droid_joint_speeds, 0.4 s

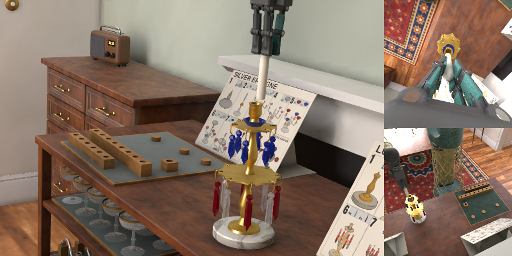R joints 124 66 57 88 103 89 -87, 747 -568 468, 0 -1 -100, 96 27 0, 16. Torso joints 847. Base. Camera -111 -1728 657, 49 83 -26, 87 -49 7

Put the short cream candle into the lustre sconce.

[-0.01, 0.00, -0.01, 0.05, 0.00, -0.02, 0.05, 0.88, 0.000, 0.000, 0.000, 0.000]
